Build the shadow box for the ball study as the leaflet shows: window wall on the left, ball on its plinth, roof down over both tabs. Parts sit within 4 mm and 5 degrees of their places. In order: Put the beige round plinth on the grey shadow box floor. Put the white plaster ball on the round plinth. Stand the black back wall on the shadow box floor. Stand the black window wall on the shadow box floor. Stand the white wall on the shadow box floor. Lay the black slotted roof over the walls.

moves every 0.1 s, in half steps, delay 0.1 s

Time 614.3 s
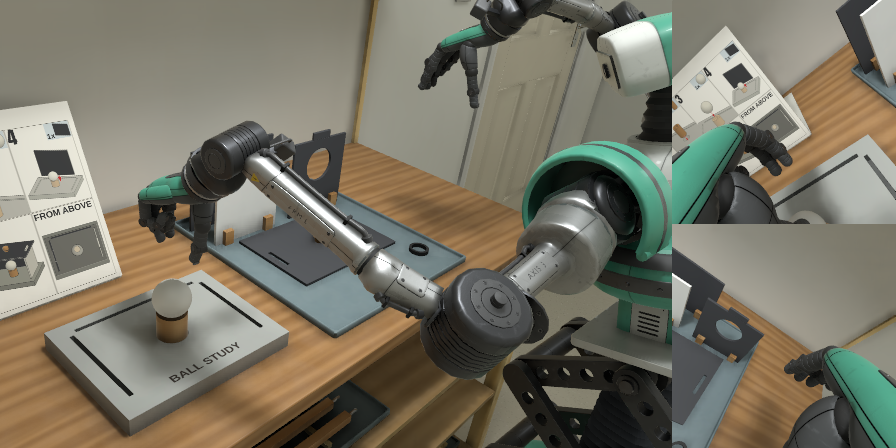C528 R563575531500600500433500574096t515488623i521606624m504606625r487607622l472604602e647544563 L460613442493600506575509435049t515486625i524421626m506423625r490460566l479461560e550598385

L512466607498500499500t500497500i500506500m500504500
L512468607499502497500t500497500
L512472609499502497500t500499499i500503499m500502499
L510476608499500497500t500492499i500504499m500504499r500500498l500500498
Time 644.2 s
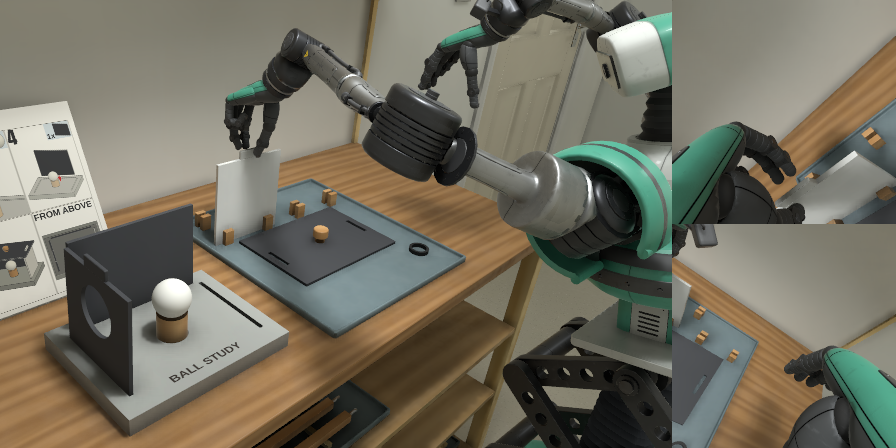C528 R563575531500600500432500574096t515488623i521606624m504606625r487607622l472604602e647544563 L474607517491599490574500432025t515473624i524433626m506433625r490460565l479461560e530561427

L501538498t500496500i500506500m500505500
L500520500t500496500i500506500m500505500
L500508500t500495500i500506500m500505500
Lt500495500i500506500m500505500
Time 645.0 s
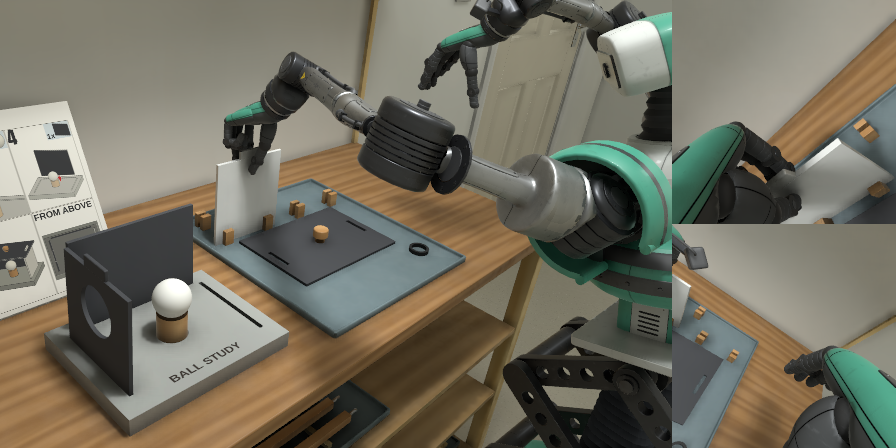C528 R563575531500600500432500574096t515488623i521606624m504606625r487607622l472604602e647544563 L474615517491599490574500432004t515464625i524446627m506445625r490460565l479461560e529564427

Lt501485495i498508497m500504497r500500499l500499499
Lt503473489i497513495m499509494r500500497l501500497
Lt504467484i495517492m499513492
L502496501r500500497l501499497
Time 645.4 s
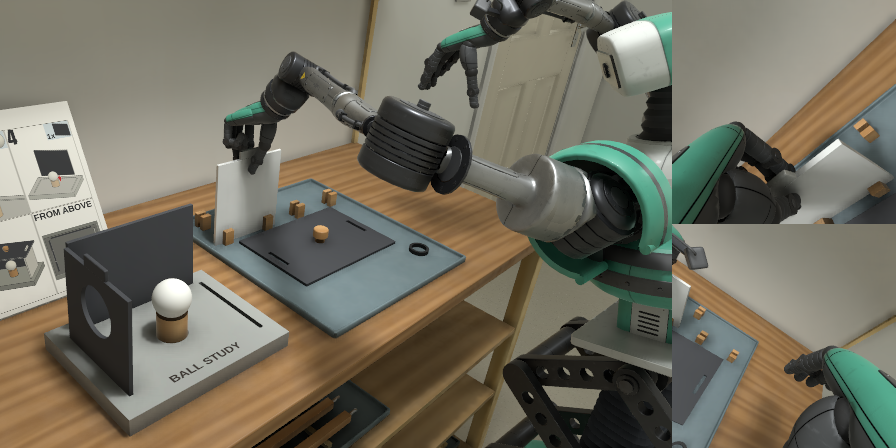C528 R563575531500600500432500574096t515488623i521606624m504606625r487607622l472604602e647544563 L474615517491599490574500432001t515463625i525447626m506446625r490460564l479461558e529564427

L502488501i493517492r500500497l501499497
L502470501
L502450501m498512494r500500497l500500498
L502442501500502500500
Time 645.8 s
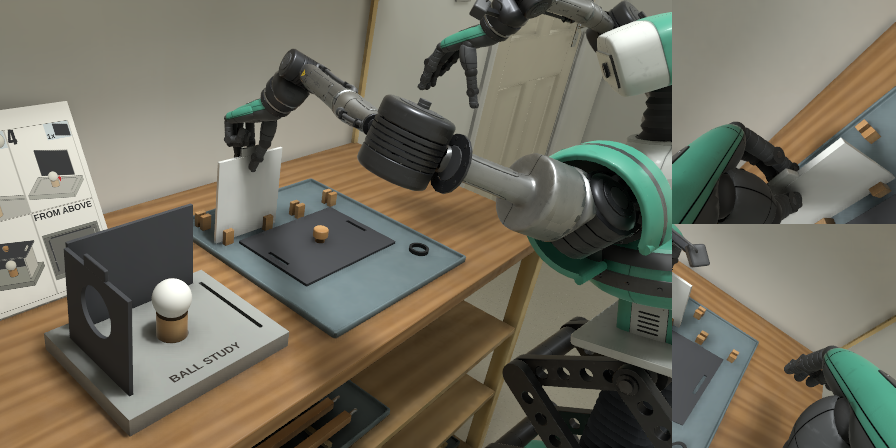C528 R562575531500600500432500574096t515488623i521606624m504606625r487607622l472604602e647544563 L474613517491599490574500433000t517463625i529448626m507447624r491460561l479460555e530563427

L503446499i490517492r499499497l500500498
L501468498
Lt504469485m497514492l500499498
hold
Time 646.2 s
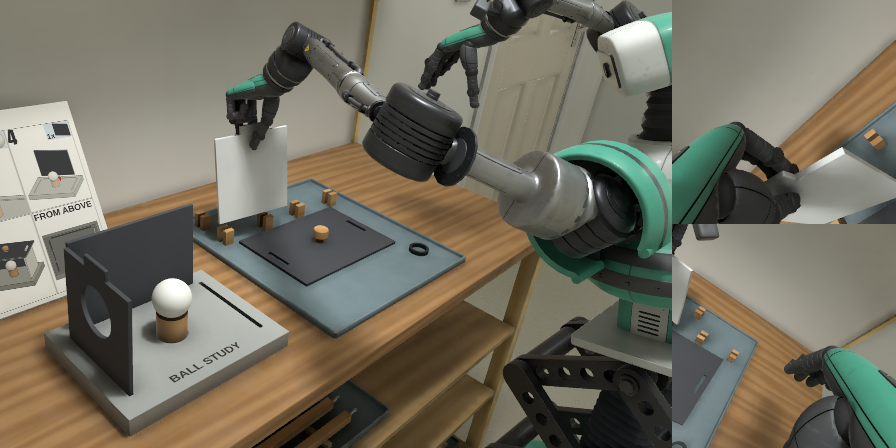C528 R563575531500600500432500574096t515488623i521606624m504606625r487607622l472604602e647544563 L474603517490599490573500432000t515462624i527449625m508446625r490459558l479460553e531560427

Lt505469485r500499499
L502498501t507469485l500499499
Lm502514492r500499499
Li493514494
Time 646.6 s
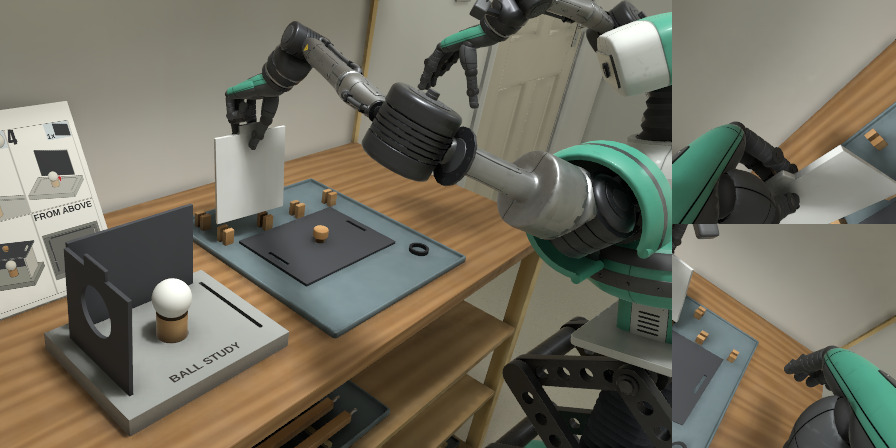C528 R563575531500600500432500574096t515488623i521606624m504606625r487607622l472604602e647544563 L474603517491599490573500432000t515462624i527449626m503446625r490458556l478459551e531560428

hold
hold
Lt504469485i494516493
hold
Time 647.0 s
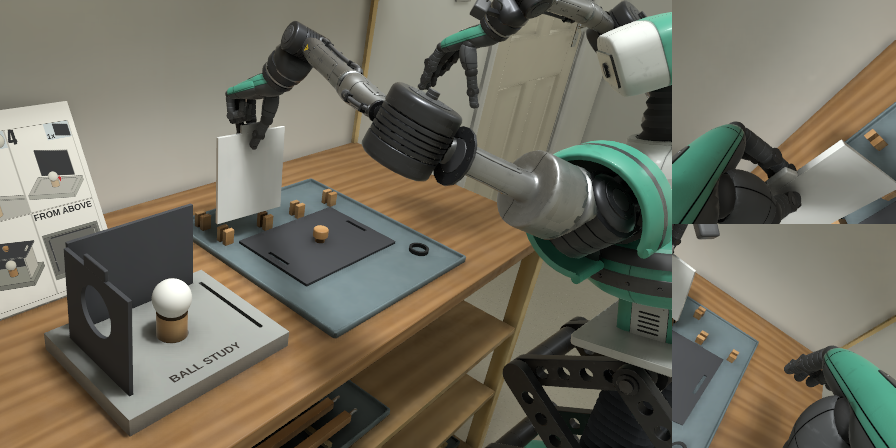C528 R563575531500600500432500574096t515488623i521606624m504606625r487607622l472604602e647544563 L474603517491599490573500432000t516462624i525447626m509446625r490458556l478458551e531560428

hold
hold
hold
L514498492500508500500
L528498482500516500500
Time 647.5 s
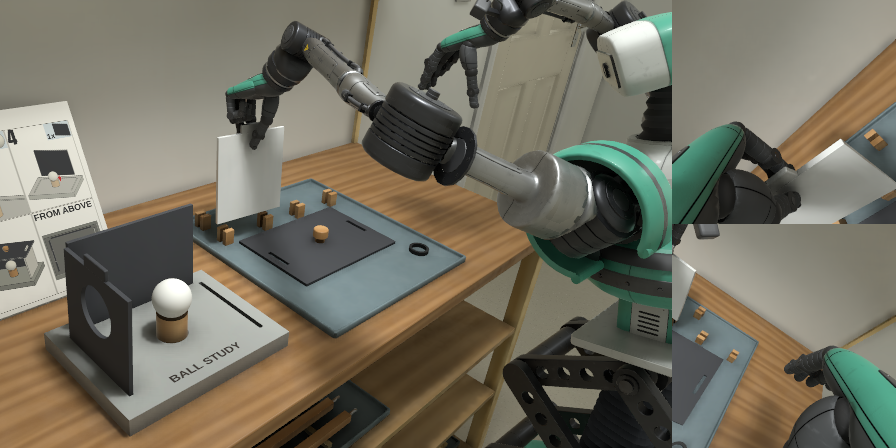C528 R563575531500600500432500574096t515488623i521606624m504606625r487607622l472604602e647544563 L474603517491599490573500432000t516462624i524447626m509447625r490458556l478458551e531560428

L542498466502526501500
L552496455502532501500
L555496448500536500500
L552496444501538498500
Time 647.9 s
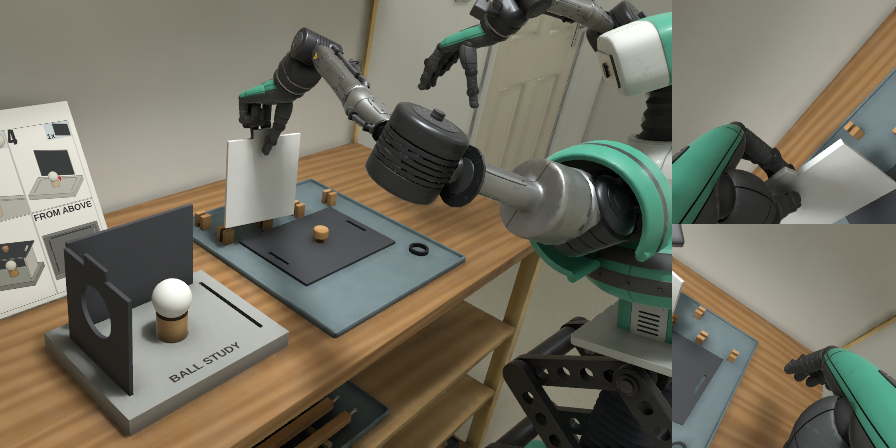C528 R563575531500600500432500574096t515488623i521606624m504606625r487607622l472604602e647544563 L484603510488599493558501419000t516462624i524447626m509447625r490458556l478458551e533567413

L547496441501538498500
L542496439501536498500
L534494436500536500500
L527494433500538500500
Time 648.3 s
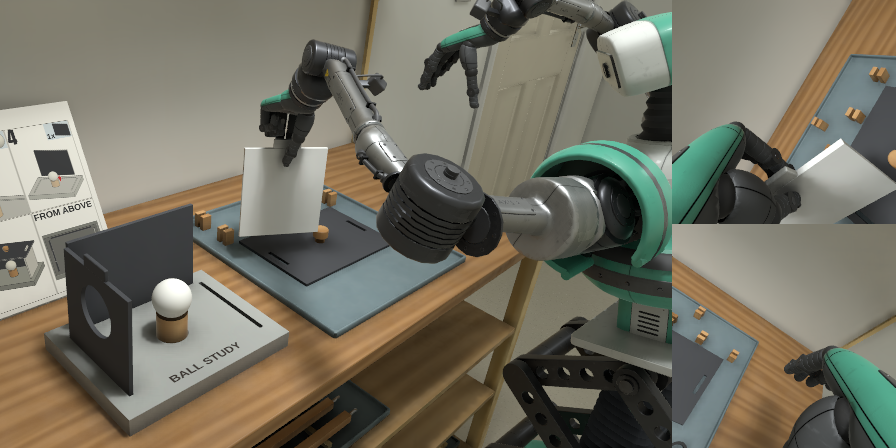C528 R563575531500600500432500574096t515488623i521606624m504606625r487607622l472604602e647544563 L492603499486599497537502407000t516462624i524447626m509447625r490458556l478458551e536575402

L518496432501538498500
L511496434501536498500
L503494433501536498500
L495494432500538500500
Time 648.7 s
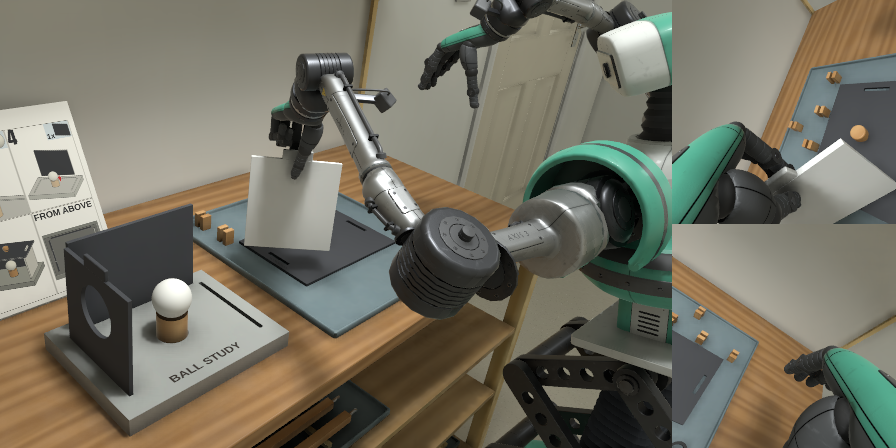C528 R563575531500600500432500574096t515488623i521606624m504606625r487607622l472604602e647544563 L496602486486599501512503401000t516462624i524447626m509447625r490458556l478458551e540586394

L486494433500538500500
L479496435500536500500
L470496436501536498500
L464496436501536498500
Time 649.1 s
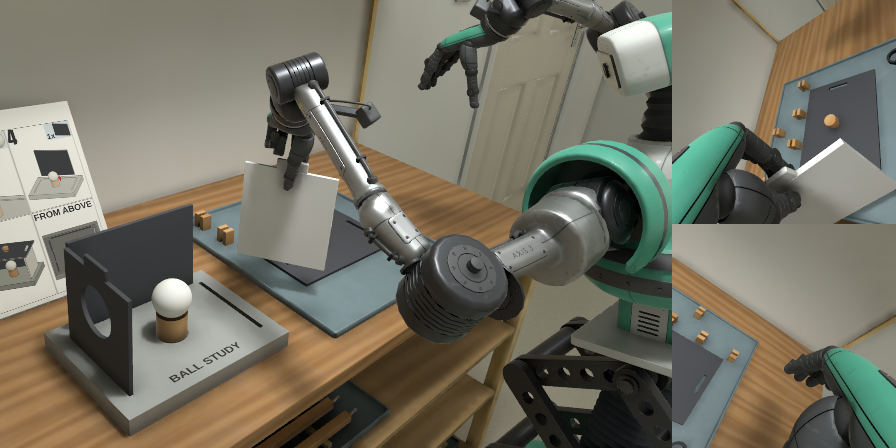C528 R563575531500600500432500574096t515488623i521606624m504606625r487607622l472604602e647544563 L494601472486599506485504401000t516462624i524447626m509447625r490458556l478458551e543592391

L458496440500536500500
L455498443500536500500
L449502447499536502500
L449506454499536502500
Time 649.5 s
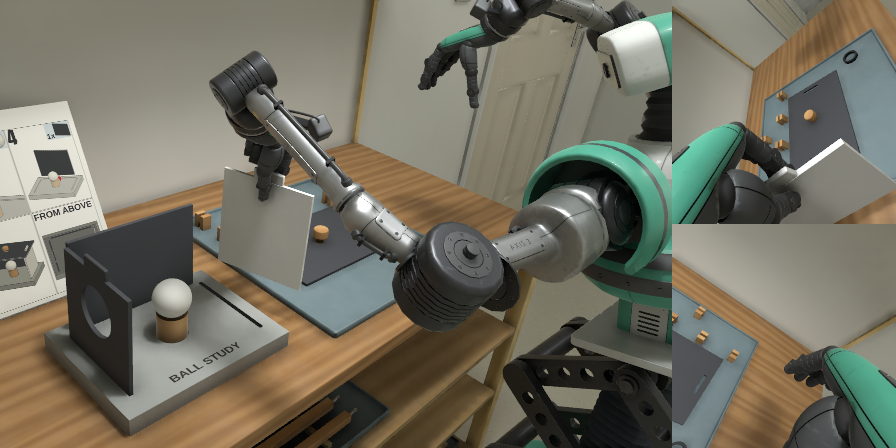C528 R563575531500600500432500574096t515488623i521606624m504606625r487607622l472604602e647544563 L484601458489599511456505410000t516462624i524447626m509447625r490458556l478458551e540585395

L457510465500532500500
L467512475500526500500e481466536
L481514487499516502500e487488523
L493516495499508502500
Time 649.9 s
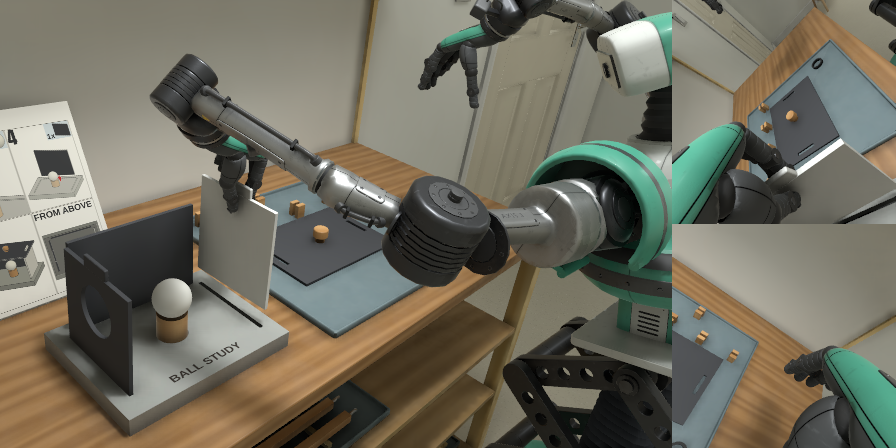C528 R562575531500600500432500574096t515488623i521606624m504606625r487607622l472604602e647544563 L477603452492599514439506421000t516462624i524447626m509447625r490458556l478458551e536578400

L499516497
L501514498
L500508500
L500502500
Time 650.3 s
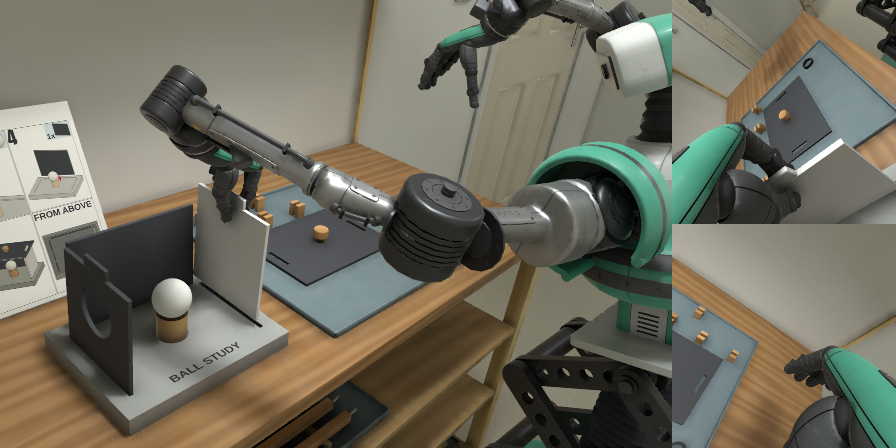C528 R563575531500600500433500574096t515488623i521606624m504606625r487607622l472604602e647544563 L476607451492599514436505423000t516462624i524447626m509447625r490458556l478458551e536578401

hold
hold
L502498501
L506500502
L508504503
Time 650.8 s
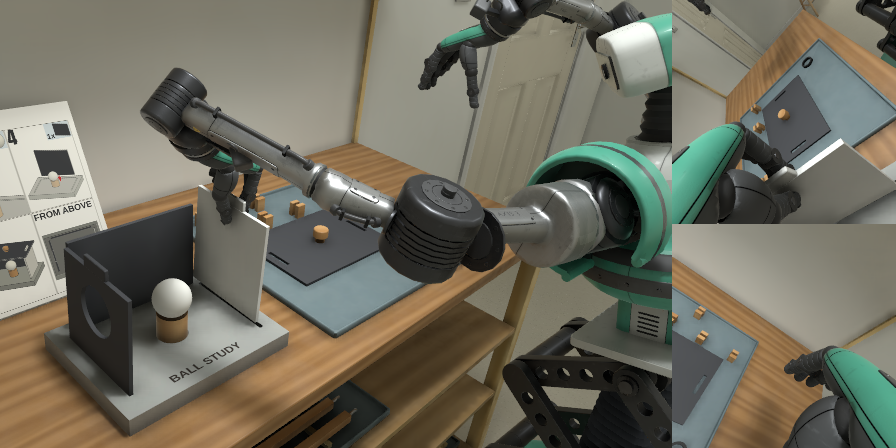C528 R563575531500600500432500574096t515488623i521606624m504606625r487607622l472604602e647544563 L476607451492599514437505423000t516462624i524447626m509447625r490458556l478458551e536579401

L509506505
L506508502
L504508501
L503508499
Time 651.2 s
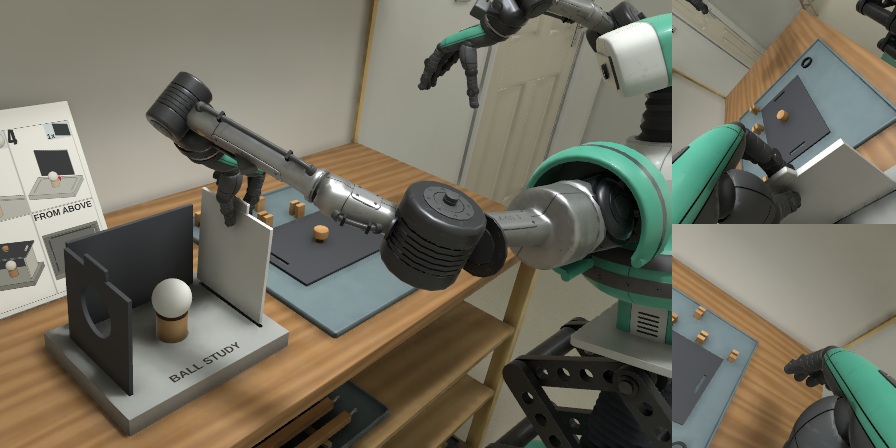C528 R563575531500600500432500574096t515488623i521606624m504606625r487607622l472604602e647544563 L477609452491599514437505423000t516462624i524447626m509447625r490458556l478458551e537580400

L506506496
L506506494
L506506496
L501506498
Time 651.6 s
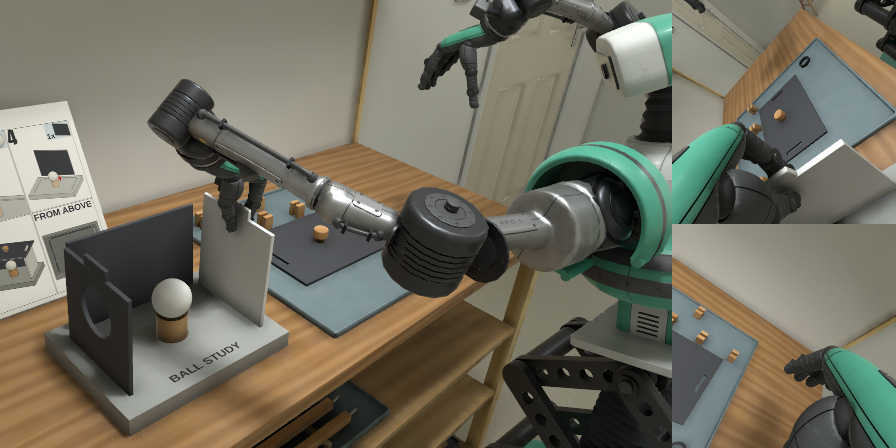C528 R563575531500600500432500574096t515488623i521606624m504606625r487607622l472604602e647544563 L478610451491599514437505423000t516462624i524447626m509447625r490458556l478458551e537582398

L498508499
L497508501499500497500
L497510503
L497510503499502497500
